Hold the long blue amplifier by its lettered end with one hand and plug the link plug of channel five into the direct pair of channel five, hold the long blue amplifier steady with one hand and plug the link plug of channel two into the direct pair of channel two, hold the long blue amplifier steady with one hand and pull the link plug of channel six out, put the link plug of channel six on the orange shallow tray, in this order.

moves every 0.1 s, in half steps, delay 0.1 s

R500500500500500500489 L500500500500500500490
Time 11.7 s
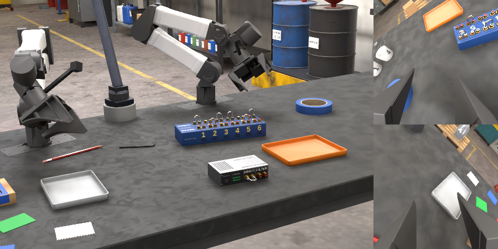C518 R430600573559553439474441423075 L550602668542555428419559498075

R513500509498492502500 L497498487508508500500
R533500519495480505489 L491498465523520499489
R558498534492466509500 L485492446537530497500
R577496544487454514489 L481486435546540495491
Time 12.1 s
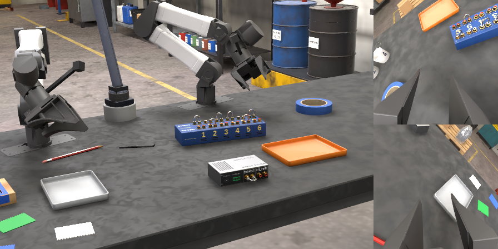C518 R434600575562553442480440423054 L549602665537561430419558507055

R589492553485444515500 L478486430550544496500
R598486559480438516490 L476490428552546496490
R602484562480436516500 L474496429553546499500
R603486566480434516489 L474500429555546499490
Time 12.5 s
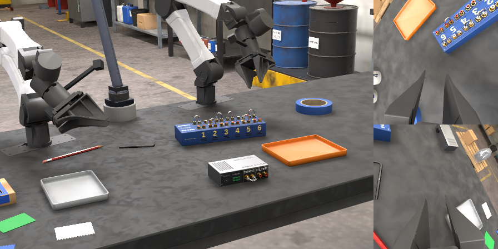C518 R451600586573557463514434427033 L546600651521580444428551546036

R603490566480434516500 L476500428553544499500
R604492568481434514489 L476502426554546497495
R602496570482432517500 L474508425554546497500
R602496572483432515489 L474514425554546497500
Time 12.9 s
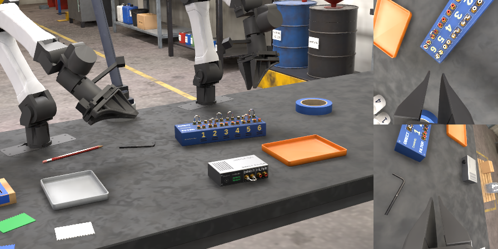C518 R466600595577561482542431441011 L542600639511592464442536573021

R600500571483432515500 L478522430551544498500
R598504569483432515500 L480526439547540497500
R591516565484436517500 L483530452541534498500
R582524560487440516500 L489528465535528499500
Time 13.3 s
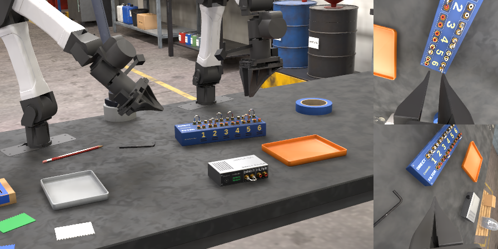C518 R483600607574567505565430470000 L539603627507599489462513592021

R569534553489446516500 L494524478525520499500
R558538545491454514500 L497514487
R545536538493462513500
R536532532496470511500
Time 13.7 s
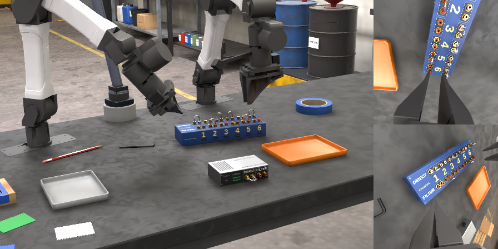C518 R496605614565573520575434496000 L538606624506600501472501596021

R524522521498478508500
R512512513
R504506509
hold
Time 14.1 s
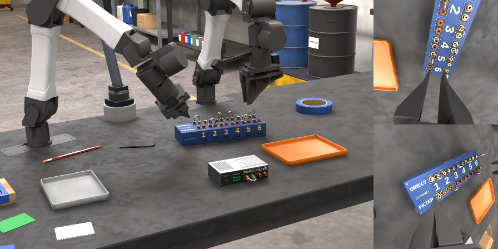C518 R499609617560576525578437505000 L538606624506600501472501596021

hold
R504508509502498500500 L499516496
R508520512505500497500 L495536493
R511530515507502495500 L494552491502504498500
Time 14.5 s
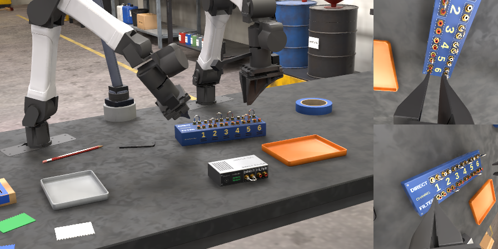C518 R500610617560576525578438505000 L538607623506600501472501596021

R509538514509502494500 L493558493502504498500
R503542515 L495554495
R500538512 L494546499502502498496
R496534509504500503500 L496534501
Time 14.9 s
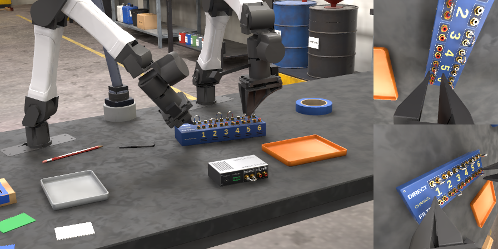C518 R502615618563573526575434502000 L537615621507600500473502596017

R493530507503500505500 L498524502502500500496
R487538505502500511500 L498516502502500500500
R477550503501502516500 L498512502502500500487
R463574501496504528500
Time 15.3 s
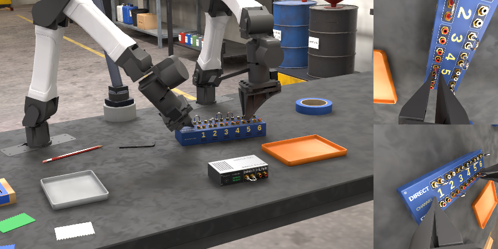C518 R502616618563573526575434502000 L537617621507600499474503596003

R444604497492506539500
R420632494489506553500
R396660489484508566500
R386670487484508570500 L497512504504500501500
R386670487484510570500
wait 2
L505488497496500497500
L510468490491498496500
L511456484487498493500
L512446480485498493500
L514440480
L512438480
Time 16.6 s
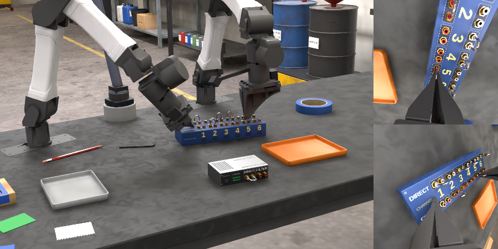C518 R501617619562574526576435502000 L537616621508600499473503596002

L512440480483500492500
L512448482
L504470491493500496500
L498490498500500500500
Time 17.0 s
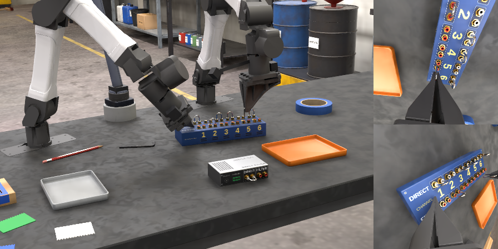C518 R501617619563574526576435502000 L538609620510599494473508596002

L497500505504500501500
hold
hold
hold
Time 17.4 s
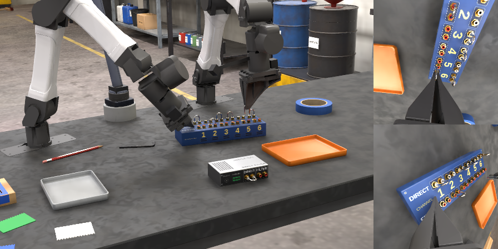C518 R501617619563574526576435502000 L537609620509599495473507596002

L494502517
L488504536502500500500
L483508556
L484506558502502500500
L488506547
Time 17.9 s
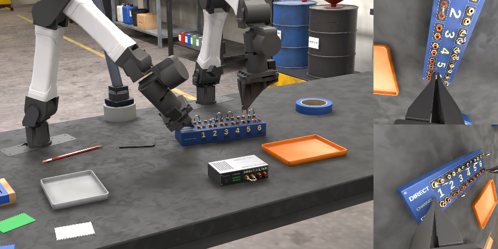C518 R501617619562574526576435502000 L536610625509600497473506596002

L494508529
L499508516
L500504508
hold
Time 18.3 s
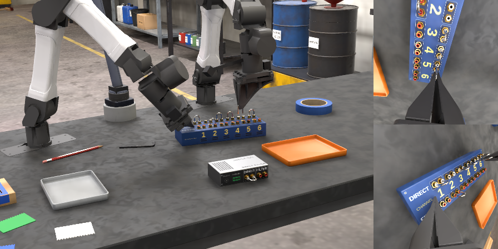C518 R501617619562574526576435502000 L534612631508600497474505596002

hold
L504506503502500500500
L504514501504500499500
L506518501
L506520501506500499500
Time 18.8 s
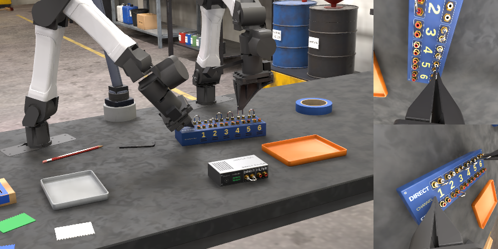C518 R501617619562574526576435502000 L534613631509600498474504596002

L506520501
L506520501506500501500
L503522505506500499500
L504528509510500500500
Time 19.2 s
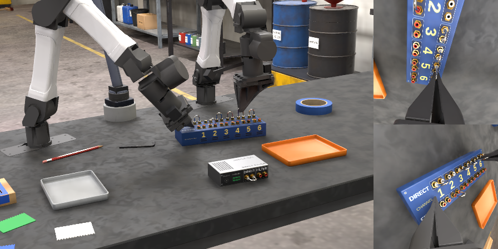C518 R501617619562574526576435502000 L534614631508600499474503596002

L506546520514498501500
L507564528518498500500
L507572536522498500500
L506578542527498499500
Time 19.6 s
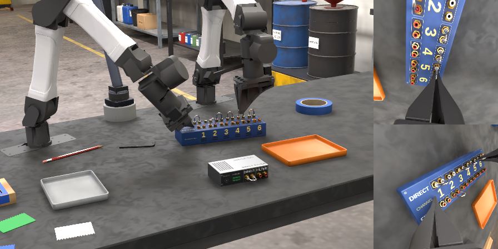C518 R501617619562574526576435502000 L534616631508600500474502596002

L505576544
L506566542525498499500
L505546527516500499500
L502522513508500500500
L500502502500500500500
L500486492494500501500
L502484492
L500484492494500501500
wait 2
L501492494496500499519
L500494498500500500500
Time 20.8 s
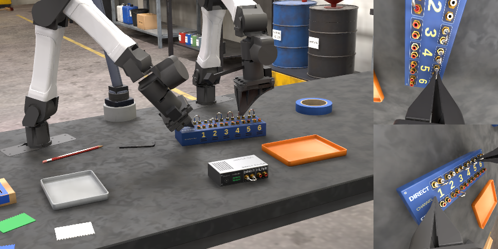C518 R501617619562574526576435502000 L534616631508600500473502596002

L500474498498500502500
L499452496495498505500
L480448480494500511500
L459454463494498517500
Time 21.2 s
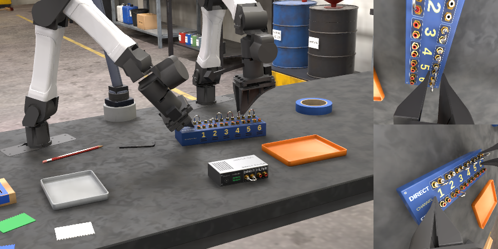C518 R501617619564572526575434500000 L534613631506600500473502596021

L437470446494498521500
L423490435493500523500
L421504435495500524500
L430506443496500520500
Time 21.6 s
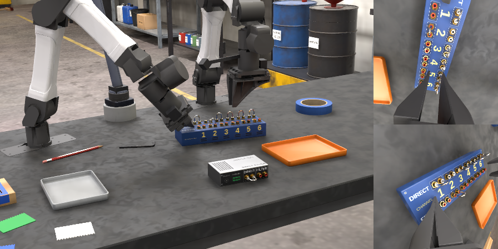C518 R501617619564572526575433500000 L525608623496600495472504596021

L444508452495498513500
L459510463496500507500
L475508474
hold
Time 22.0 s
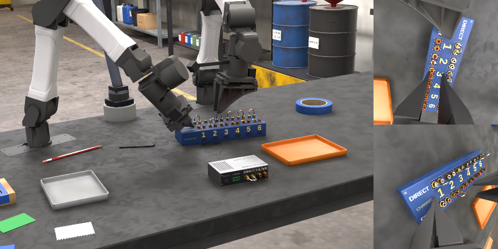C518 R501617619564573526575434501000 L515610616487599493472503596021

hold
L496502491
L494506491
L489522496499502504500
L484540501501504506500
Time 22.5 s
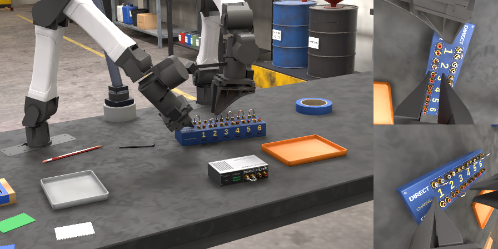C518 R501617619563573526575434501000 L514610615487599493472504596021

L482550507
L486546507
L491532504
hold
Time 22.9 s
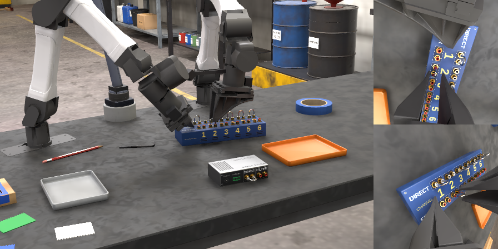C518 R501617619564573526575434501000 L513615615486599493473503596021

L491512502
L491510502504502503493
L493510503
hold
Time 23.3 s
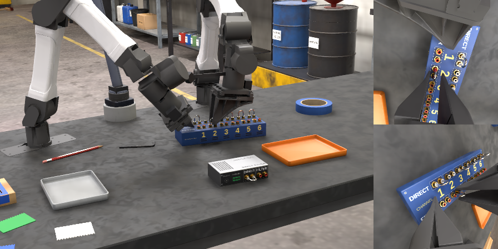C518 R501617619564573526575434501000 L513617615486599493473503596014

hold
L493508503502502502486
hold
hold
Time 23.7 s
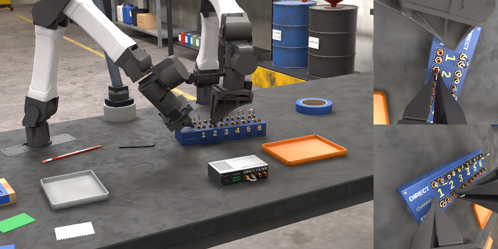C518 R501617619564573526575434501000 L513617614486599492473504596007

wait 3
L493508507504502503510
L493508507504502503505
hold
hold
L495500505502502500500
L497488504498500500500
L499482504496500497500
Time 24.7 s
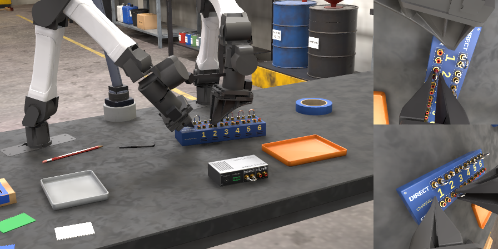C518 R501617619564572526575434500000 L513617614486599492473504596012

hold
L499484504496500497488
hold
hold
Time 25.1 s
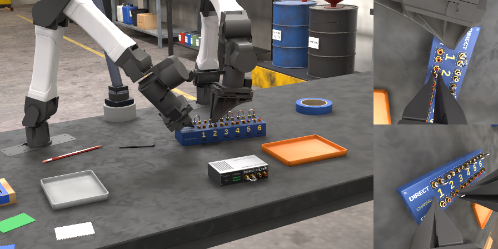C518 R501617619564572526575433500000 L513615614487599491473506596003

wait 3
L495478495493500503500
L493460486487500503500
L490446480485500505500
L489434475480500506500
L489428473
L489428473478500506500
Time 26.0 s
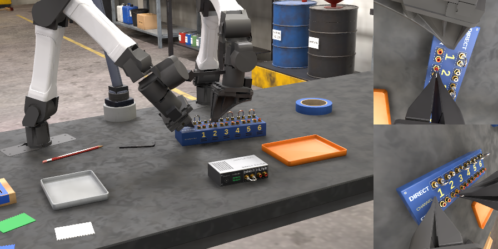C518 R501617619564572526575434500000 L513615614486599490473506596002

L489426475
L489434475
L494466489491500502500
L498500508506500501500
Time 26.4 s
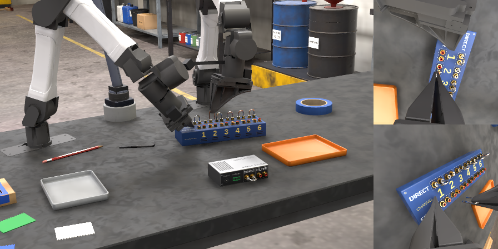C518 R501617619563573526575434501000 L513606611486597482473513595002

L500506512508500500500
hold
hold
hold
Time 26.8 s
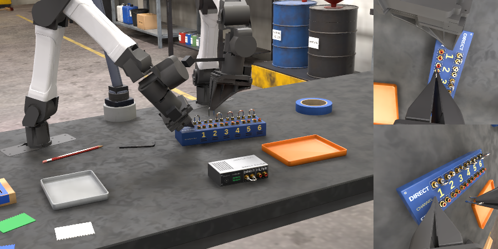C518 R501617619563573526575434501000 L512607613486598485473510596002

L496506520502500498500
L492508541503500496500
L488514559505500497500
L486512560503500496500
L489512545
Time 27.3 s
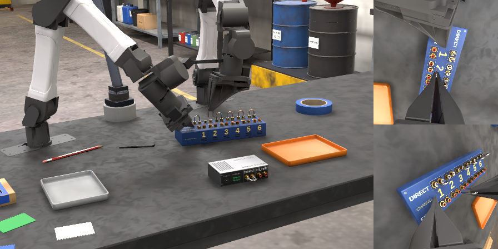C518 R501617619563573526575434501000 L511609620486598488473508596002

L494512529
L497510516
hold
hold
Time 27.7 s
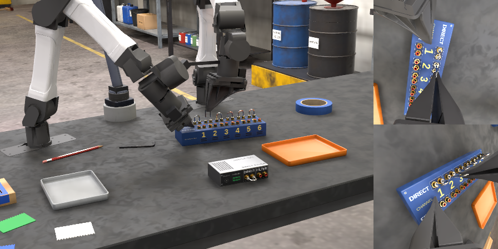C518 R501617619563573526575434501000 L510611624487598488473508596002

hold
L500504500500498498500
L500512498502500498500
L501514496502500500500
L499516496
L499518496504500501500
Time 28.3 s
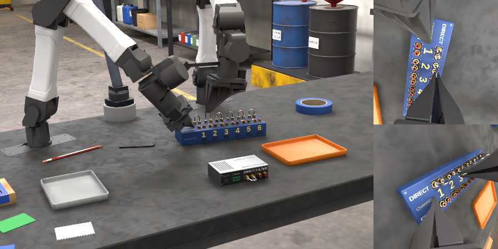C518 R501617619563573526575434501000 L510612624487598489473507596002

L500520498
L504524503507500497500
L506532511511500496500
L514550523518500491500
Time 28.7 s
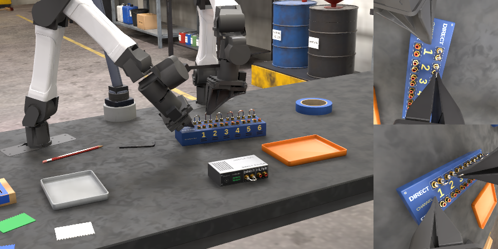C518 R501617619563573526575434501000 L510613624487599490473506596002

L515568536525500489500
L521582545529500486500
L525590556534500482500
L525590556
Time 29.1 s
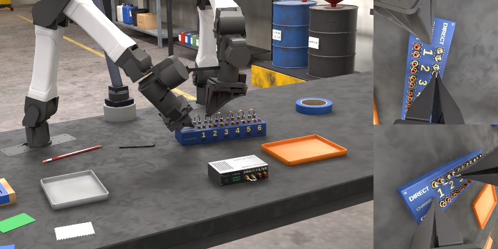C518 R501617619563573526575434501000 L510615624487599491473505596002

L526580554532500484500
L517552536523500488500
L507526518511500494500
L500502502500500500500
L494482489493500505500
L492478488491500504500
L490480488
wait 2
L495488493496500501519
L498492498500500500500
L499476496
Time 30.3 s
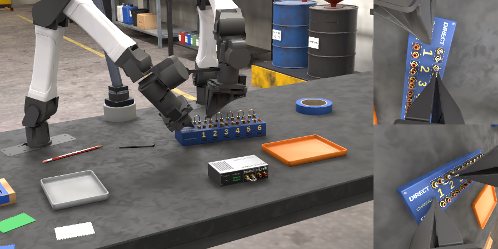C518 R501617619563573526575434501000 L510615624487599491473505596004

L503458496499500496500
L525450499500500492500
L551452508501500486500
L578464518503500484500
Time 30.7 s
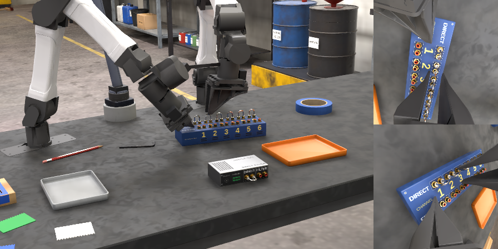C518 R501617619563573526575434501000 L512610624489599492473505596021

L601480527504498480500
L607490528504498480500
L601496527506500481500
L587496522505502485500
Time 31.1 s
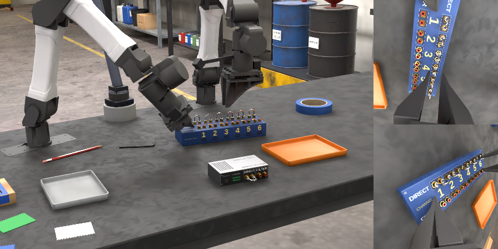C518 R501617619563573526575434501000 L528609629499600496473504596021

L573504521505500487500
L556516517
L543522511
L527522508
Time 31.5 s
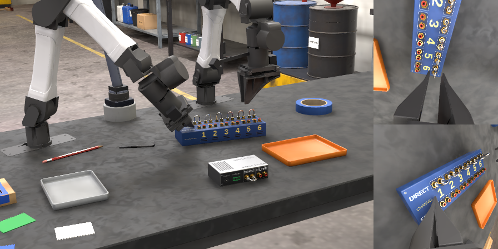C518 R501617619563573526575434501000 L538608632506600497473504596021

hold
hold
hold
R377674483481510576500 L509526508507500497500
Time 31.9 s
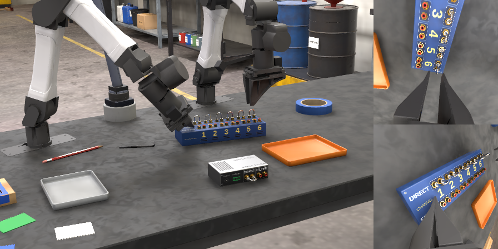C518 R501617619563573526575434501000 L541610632507600497473505596021

R368680479477510581500 L514540511509498496500
R357686479477510585500 L512546511
R347694479474510589500 L507540507504498499493
R337700477473510592500 L503530505
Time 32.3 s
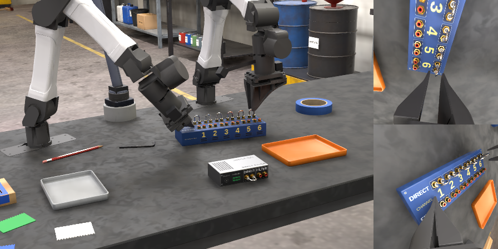C518 R501618619562574526576436502000 L542615633508600500473503596015

R328704475472510596500
R330702473470510596500
hold
L503510505504498501486
